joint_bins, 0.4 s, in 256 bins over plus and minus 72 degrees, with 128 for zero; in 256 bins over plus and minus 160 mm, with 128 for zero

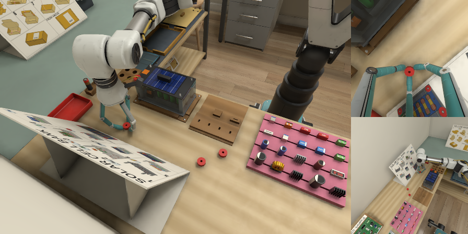R joints 69 64 -57 88 78 -98 5, 598 -514 833, 0 0 -100, 97 26 0, 24, tips 0 -18 200, 16 9 200, -16 9 200. Torso joints 272. Base. Camera 872 -144 1409, -52 -32 -79, -45 89 -7

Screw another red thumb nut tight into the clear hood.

129 128 128 128 128 127 128 8 128 135 126 119 123 125 138 123 125 128 128 128 128
